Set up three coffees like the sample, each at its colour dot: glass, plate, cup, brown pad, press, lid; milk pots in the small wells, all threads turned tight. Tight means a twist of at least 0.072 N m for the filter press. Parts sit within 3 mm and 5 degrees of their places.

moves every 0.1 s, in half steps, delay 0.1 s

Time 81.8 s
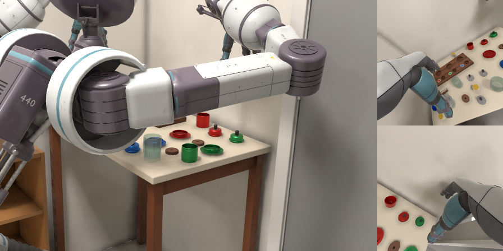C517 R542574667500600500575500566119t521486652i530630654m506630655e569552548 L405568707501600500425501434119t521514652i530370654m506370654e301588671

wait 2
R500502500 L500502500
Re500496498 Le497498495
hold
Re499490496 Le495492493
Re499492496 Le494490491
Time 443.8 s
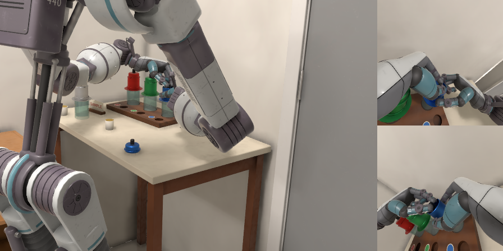C517 R482616728439525575578500563030t522522653i523589655m509556579e527596561 L482607730548556433419500442000t525457653i525431653m509444579e391585648

hold
hold
Lt500466485i505529486
Rt499506499i500493499 L500498502t500483494i502515494
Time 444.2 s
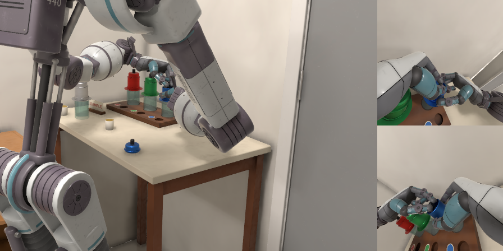C517 R482616728439525575578500563030t522522653i523589655m509556579e527596561 L482607730544556430415500447000t525457653i525431653m509444579e394581652

Rt501500500i500500501 L500496502t501500500i500501500
Rt500499500i500501500 L500494502t500501500i500499500
R502502498 L500490502
R503500496t499499500i500501499 L500486500t500500499i500499499
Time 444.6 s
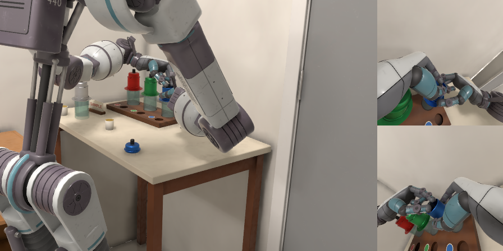C517 R482616728439525575578500563033t523520653i523591655m509556579e527596561 L481606731544556430415500447003t524460653i525429654m509444579e394580652

R505498495t500499500i500501500 L500482498i500499500
R511496486t500495500i500506500m500500501 L498478498t501503500i500497500
R521490475t499492500i499510500m500499507 L499474494502502500500t499504501i499496501m500500502
R534478455t499490500i499512500m500498509 L494466477506504501500t498503501i499495501m500500505
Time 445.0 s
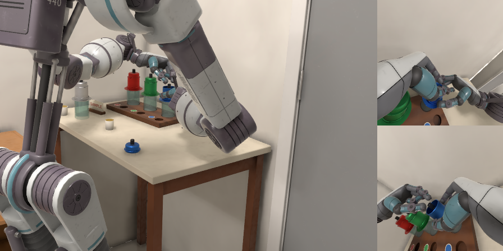C517 R484615726439525575577500563037t522518653i523594655m509555580e528596560 L481602731544556430415500447005t525461653i525427654m509444579e393580652

R547464441t499492500i499510500m500499509e570480448 L491462460509506504500i499496501m500501505
R551448432t500496500m500500507e584470442 L490468455509506504500t498500500i499497501m500501509
R547438431t500499500e584464442 L494478466506504501500m500500506
R548442427t500501500m500500503e579464435 L497494481i500499500m500498505
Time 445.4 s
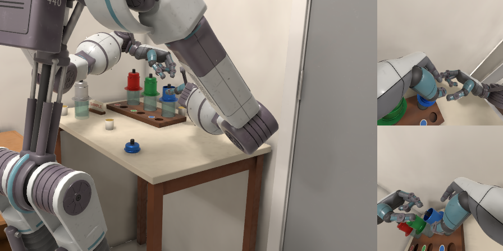C517 R493607714439525575578500563051t521509653i521606655m509554591e541592550 L480595724540562432413501450009t522463653i523422655m509446587e389584649

R551450422e574464428 L499500496m500500503
R555454419m500500501e571464421 Lm500500502
R554454416e567462421 Lm500500502
R554454414e564458418 Lm500500502
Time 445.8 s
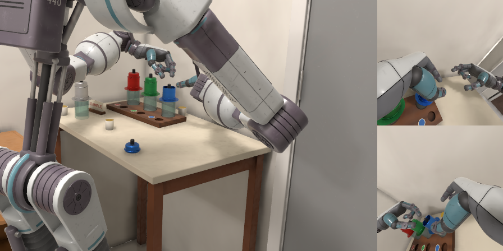C517 R504597698439525575578500563050t521510653i521606655m509554593e556585536 L479595722540562432413502450010t522463653i524422655m509445591e388585648

R554452416e560452417
R556454417e556450417 Lm500501501
R555454419e552448416
R553456420e548446417
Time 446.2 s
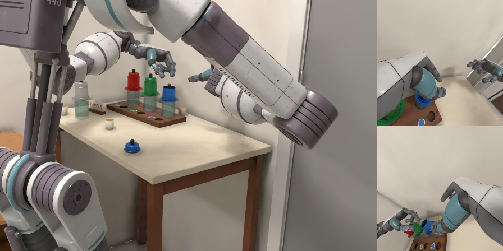C517 R515588681439525575578500563050t521510653i521606655m509554593e568576520 L479595722540562432413502450009t522463653i524422655m509445593e388585648

R550454426e541444422 L500498500
R539468442e528456438
R525480462e517472460
R511492484e507486481
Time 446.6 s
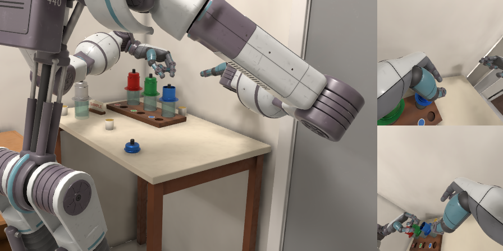C517 R524580668439525575578500563050t521510653i521606655m509554593e576566505 L479594722540562432413502450009t522463653i524422655m509446593e388585648

Re503496494
hold
hold
hold
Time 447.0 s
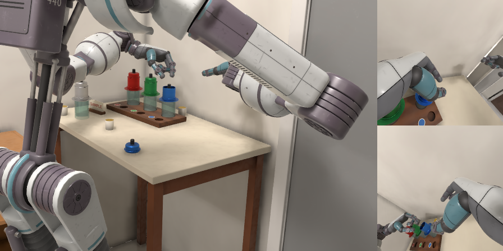C517 R525580667439525575577500563050t521510653i521606655m509554593e577564502 L479595722540561432413502450009t522463653i524422655m509446593e388585648

hold
hold
L498500500
L498498502
hold
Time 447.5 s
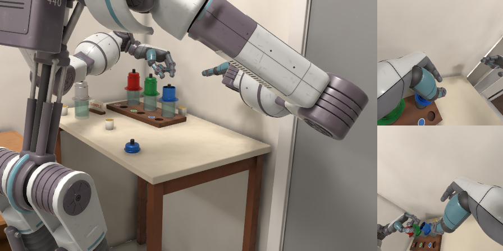C517 R525580667439525575577500563050t521510653i521606655m509554593e577565502 L479595722540562432413502450009t522463653i524422655m509446593e388585648

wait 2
Li500499500
Lt499505501i500492502m499500505
Lt499520503i501479503m498494527
Lt500535502i504463502m497466553
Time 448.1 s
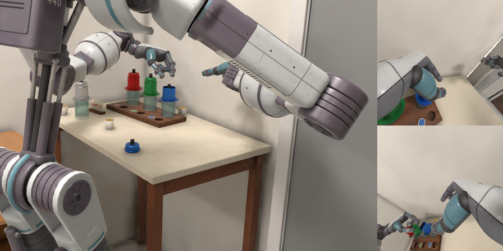C517 R525580667439525575577500563050t521510653i521606655m509554593e577565502 L479594722540562432413502450014t522466654i524417656m508446596e388585648

Lt501540499i509462499m500437554
Lt500533496i508471496m502433533
Li506485496m502462509
Lm502480500
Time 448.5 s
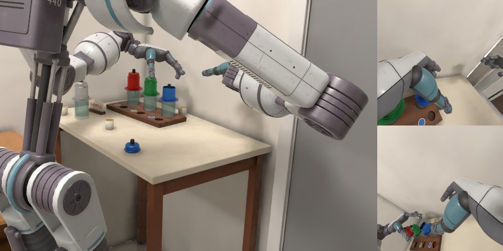C517 R525580667439525575577500563050t521510653i521606655m509554593e577565502 L479594722540562432413502450110t522509653i532375655m508382655e388585648

hold
L500498498t500498501i501500500m500502500
L499488494502502500500t500494501i500502499m500510499
L497480483504502501500t500491501i500506499m500511499
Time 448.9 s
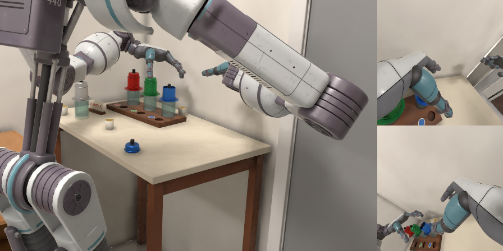C517 R525580667439525575577500563050t521510653i521606655m509554593e577565502 L479594722540562432413502450117t521513652i533376655m509375655e388585648

L488490453513508504500t500489501i500508499m500509500
L480512419521512506500t500489500i500509499m500509500
L474528398527516507500t500493499i500510500m500511500
L473534393529518507500t500496498i500510500m500505500
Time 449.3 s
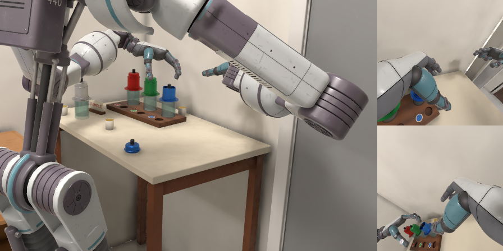C517 R525580667439525575577500563050t521510653i521606655m509554593e577565502 L476594711534570437411504456092t521499654i533386654m509388654e383590643

L475536394529518507500t500495499i500506500m500505500
R500500500 L475540394529518507500t500494500i500504500
L475540394529518507500t500494500m500503500
L473540393529518509500i500503500e441530434
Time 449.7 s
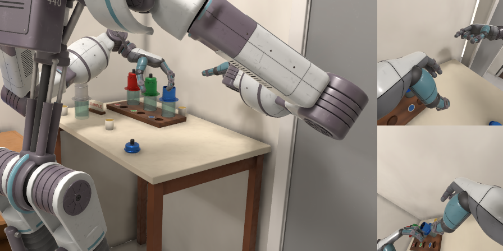C517 R525580667439525575577500563050t521510653i521606655m509554593e577565502 L471602691523584451406507468079t521493653i533394654m509394654e370599630

L473540393527518509500t501490500i500506500m500505499
L473540391527518507500t500498500i500501500m500501500
L473540391529518507500m500499500
L473540391529518507500
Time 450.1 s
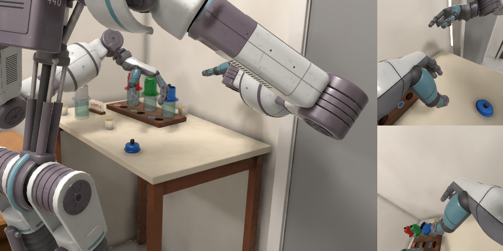C517 R525580667439525575577500563050t521510653i521606655m509554593e577564502 L465611670513594467402507480069t522487653i533397654m509397654e357604617

L473538393529518507500i500498500e439510434
L473542393527518509500e441508432
L474540396527518509500e443504435
L477536402525516507500e446498439
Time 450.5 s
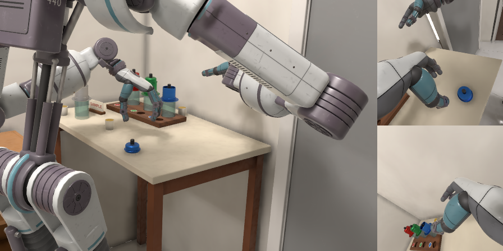C517 R525579667439525575577500563050t521510653i521606655m509554593e577564502 L459620647503599489400503495073t521489653i533395654m509395654e341606600

L483528426519512506500e458498452
L486518453513508504500
L494508479
hold
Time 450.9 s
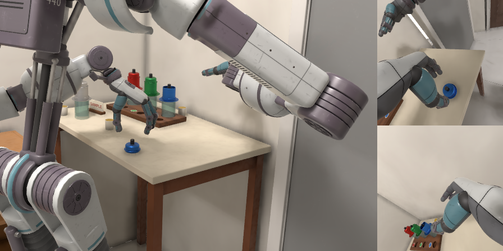C517 R525579666439525575577500563050t521510653i521606655m509554593e577564502 L456624636500600500400500501074t521489653i533395654m509395654e335606593

hold
hold
hold
L500514500t500496500i500504500m500503500
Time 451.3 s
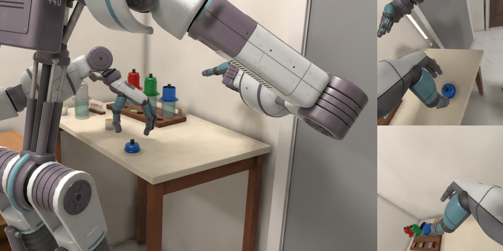C517 R525580667439525575577500563050t521510653i521606655m509554593e577564502 L456625636500600500400500501074t521489653i533395654m509395654e335606592

L502530500t500494500i500505500m500505500
L502542500i500505500
L500544500t500495500i500505500m500505500
L498542500t500496500i500505500m500505500
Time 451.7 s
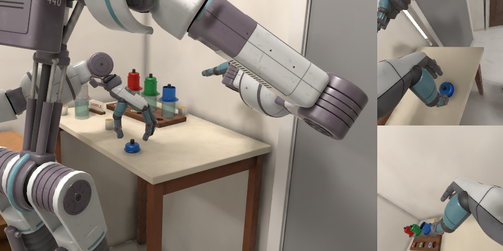C517 R525580667439525575577500563050t521510653i521606655m509554593e577564502 L456631636499600500400499501064t521484653i533400654m509399654e334606591

L500536500500500498500t500496500i500505500m500505500
L500526500t500497500i500505500m500505500e501504486
L500518500t500497500i500505500m500504500e502504488
Lt500497500i500505500m500504500
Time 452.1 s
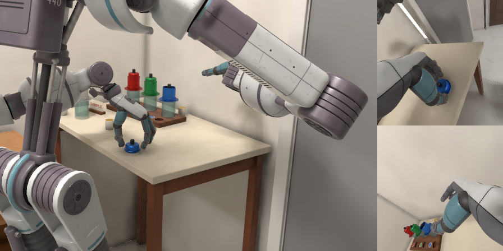C517 R525580667439525575577500563050t521510653i521606655m509554593e577564502 L456637636500600499400500501053t522479653i533406654m509406654e333607588

Lt500496500i500504500m500504500
Li500504500m500504500
Lt500496500i500504500m500504500
Lt500496500i500504500m500504500
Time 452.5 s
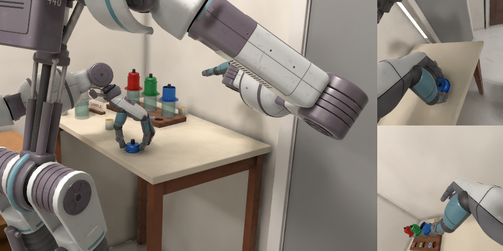C517 R525580667439525575577500563050t521510653i521606655m509554593e577564502 L456638636500600500400500501045t522476653i533411654m509410654e333607587

Lt500501500i500501500m500504500
Li500499500m500501500
Lt500496500i500502500
Lt500489499i500504499m500502499
Lt501486498i500506499m500504499
Lt501489498
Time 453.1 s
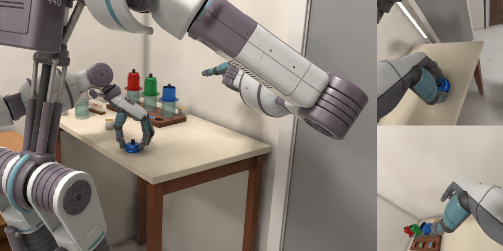C517 R525580667439525575577500563050t521510653i521606655m509554593e577564502 L456638636500600500400500501041t521474653i533413655m509413654e333607587

Lt501488498i499507499m500506499
Lt501489498
L502492502
L501480504500498500500m500506498
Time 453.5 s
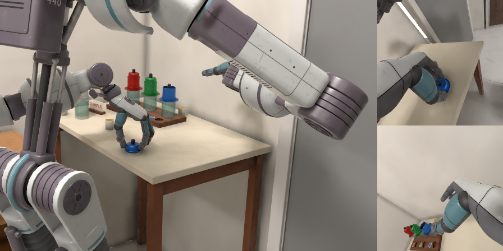C517 R525579667439525575577500563050t521510653i521606655m509554593e577564502 L456638636500600500400500501040t521473653i534413655m509413655e333607587

L508462526500492500500
L517450554500480500500
L525444584500472500500
L530448595500468502500e566514542
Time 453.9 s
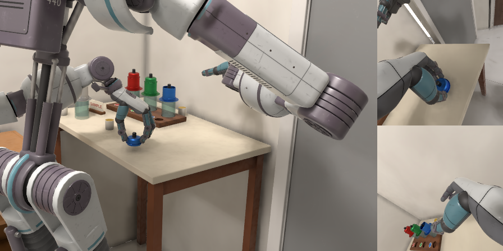C517 R525579666439525575577500563050t521510653i521606655m509554593e577564502 L458631641500600500400500495040t521473653i533414655m509413654e336607591

L530450603500468500500e571512545
L530452603502468500500e571508547
L530452603502466500500
L530450603502466500500
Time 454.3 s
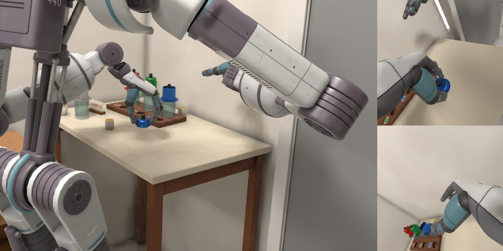C517 R525580667439525575577500563050t521510653i521606655m509554593e577565502 L464620663500600499404500470040t521473653i533414655m509413654e353609603

L530450603502466500500
L530450603502466500500
L532450603502466500500
L530452603502468500500e575484556
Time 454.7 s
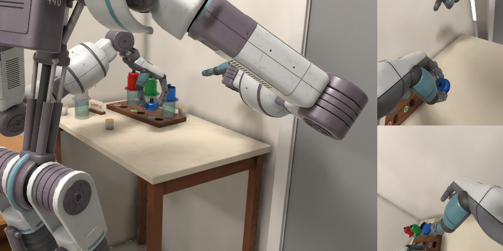C517 R525579667439525575577500563050t521510653i521606655m509554593e577565502 L469611682500600499413500451040t521473653i533414655m509413654e364608612

L530450603502468500500e577480555
L530452603502466500500
L532448603504466501500
L530452603504466501500
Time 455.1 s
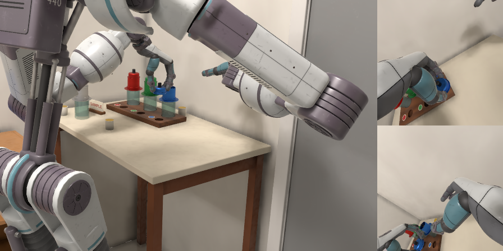C517 R525579667439525575577500563050t521510653i521606655m509554593e577565502 L475601702500600499426499433040t521473653i533414655m509413654e379604624

L530462603502468500500
L529480601502470500500
L524502580504476501500
L514522545504486501500
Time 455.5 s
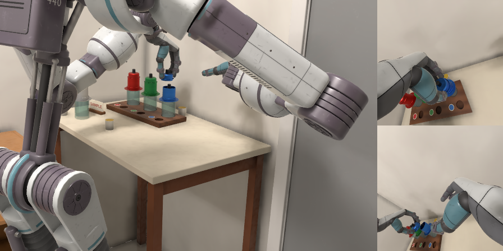C517 R525579667439525575578500563050t521510653i521606655m509554593e577565502 L481593723500600498443499418040t521473653i533414655m509413654e393596636

L503526515
L500518502
hold
hold
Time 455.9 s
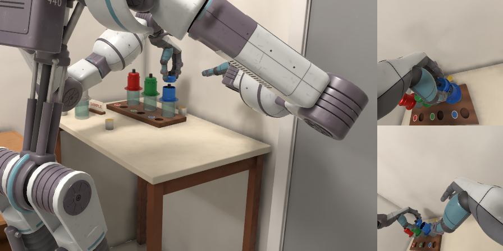C517 R525579667439525575577500563050t521510653i521606655m509554593e577565502 L482597729500600500448500414040t521473653i533414655m509413654e396595636

hold
hold
hold
L498508498492498499500
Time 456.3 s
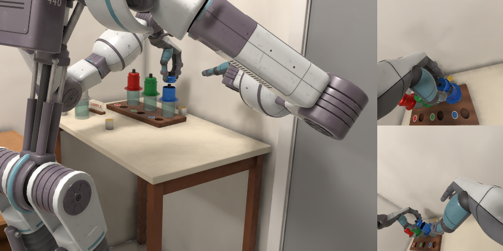C517 R525580667439525575577500563050t521510653i521606655m509554593e577565502 L482597729500600500448500414040t521473653i533414655m509413654e395595636

L498518498485498495500
L500522502481500494500
L499522506483500495500
L499516506489500496500t502488498
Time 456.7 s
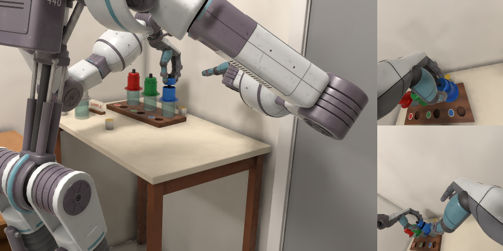C517 R525580667439525575577500563050t521510653i521606655m509554593e577565502 L482600729503599490448493415040t521473653i533414655m509413654e397594637

L497512504
L499506504
L499502508504500501500
L499502504508500501500
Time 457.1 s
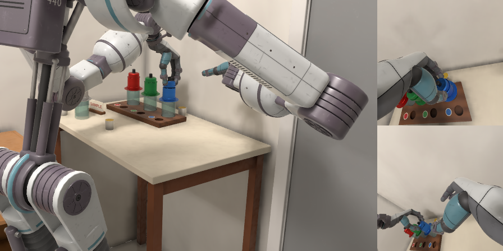C517 R525579667439525575577500563050t521510653i521606655m509554593e577565502 L482602729504599486448491415040t522473653i533414655m509414654e397594637

L500504498514500502500
L501506492516500503500
L502506490516500503500
L501504492512500502500
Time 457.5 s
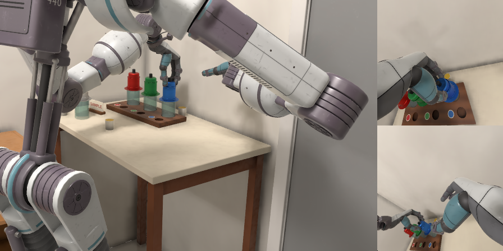C517 R525580667439525575577500563050t521510653i521606655m509554593e577565502 L482603730503600494449497414040t522473653i533414655m509414654e396596635

L501506496508500501500
hold
L500502500
hold
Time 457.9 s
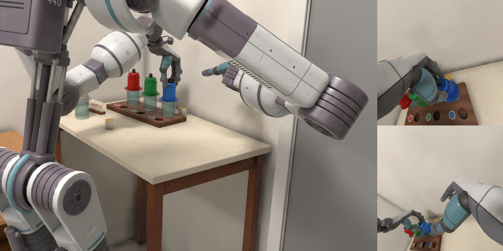C517 R525579667439525575577500563050t521510653i521606655m509554593e577564502 L482604729502600500449501414040t522473653i533414655m509414654e394598633

hold
Lt500494499i500503499m500503499
L500502500500498500500t500499500i500501500m500501500
Lt500501500i500499500m500499500
L500500500
Lt500501500i500499500m500499500
Lt500501500i500499500m500498500
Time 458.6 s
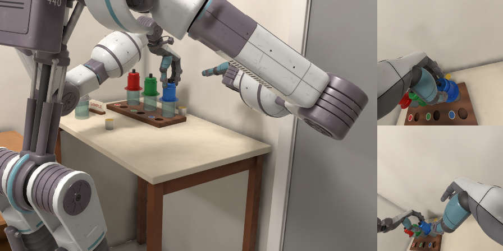C517 R525580667439525575577500563050t521510653i521606655m509554593e577565502 L482604729502600500449501414043t522475653i534412655m509412654e394598633

L500498500t500505500i500494500m500494500
L500494500t500508500i500490500m500490500
L500482500
L498466500t500503500
L489438494500498500500
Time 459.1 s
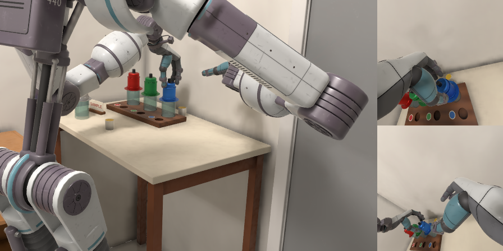C517 R525579667439525575577500563050t521510653i521606655m509554593e577565502 L482602729502600500449501414060t522483653i534403655m509402654e395597634

L477420484500494500500
L449440466500484502500
L424480450500474502500
L411526441498470502500
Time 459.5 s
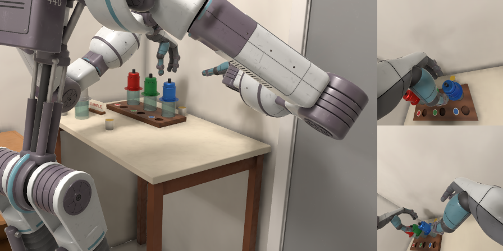C517 R525579667439525575577500563050t521510653i521606655m509554593e577564502 L477590726502600501454502411060t522482653i534402655m509402654e393596635

L411548443498468502500
L415560444498468502500
L415562444500468502500
L417564444500468502500
